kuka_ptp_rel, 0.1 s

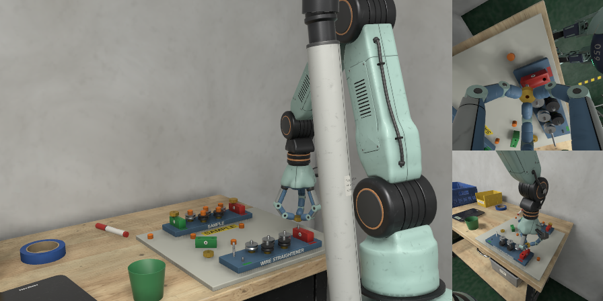R joints 12 2 132 3 39 -142, 310 -68 81, -1 1 -100, -60 80 1, 21, tips 0 -19 132, 16 9 131, -16 8 132. Torso joints 271. Base. Camera -599 803 509, 80 -57 -19, -58 -81 -2

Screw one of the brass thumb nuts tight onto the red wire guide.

PTP_REL {A1 0.01, A2 0.20, A3 0.10, A4 0.03, A5 -0.31, A6 -0.04}
GRIP(5.8)
SET_index({index_x 0.2, index_y -1.2, index_z 1.0})
